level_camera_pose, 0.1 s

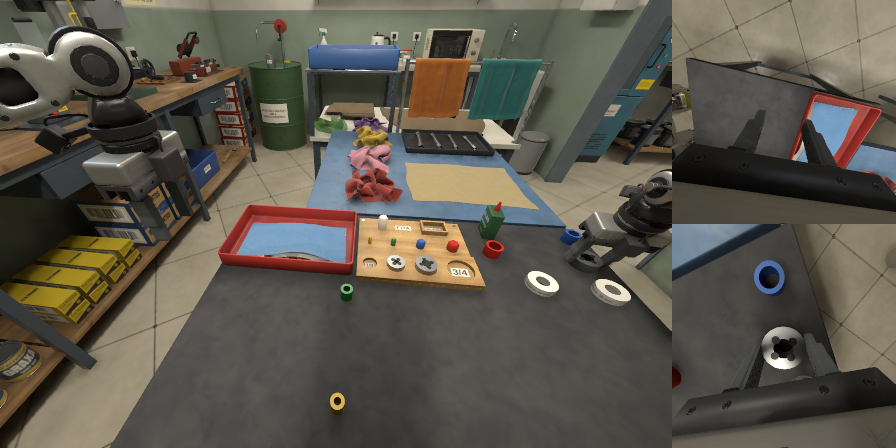R 560 417 392, 5 98 20, 97 1 -25, 55. L -253 245 311, 1 100 0, 10 0 99, 50. Base. Head 0 39. Camera 437, 0 63 78, 100 0 0
R640604348505598520597501475055 L437561328501600500510500599050 B500500500 E500500

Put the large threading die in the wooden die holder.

R640603348505598520597500475044 E501500
